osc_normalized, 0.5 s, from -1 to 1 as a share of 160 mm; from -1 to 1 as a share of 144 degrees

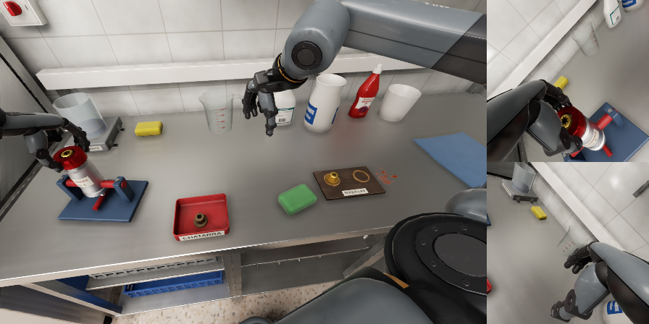R 482 -234 233, 0 0 -100, 100 8 0, 67, tips 17 5 124, 27 88 125, 6 88 124, -16 89 121. L 590 201 189, -1 0 -100, -81 58 1, 51, tips 16 -13 124, 27 -79 124, 6 -81 124, -13 -41 58. Base. Head -24 46. Camera 123 -32 512, 64 -28 -72, -40 -92 0

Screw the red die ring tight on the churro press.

[0.000, 0.000, 0.000, 0.000, 0.000, 0.000, -0.40, 0.000, 0.000, 0.000, 0.000, 0.000, 0.000, 0.000, 0.000, 0.000, 0.000, 0.000, 0.000, 0.001, 0.003, 0.008, -0.003, 0.001, -0.354, 0.25, 0.000, 0.000, 0.000, 0.000, 0.000, 0.000, 0.000, 0.000, 0.000, -0.001, -0.008, -0.007, 0.000, 0.000, 0.000, 0.000, 0.000]
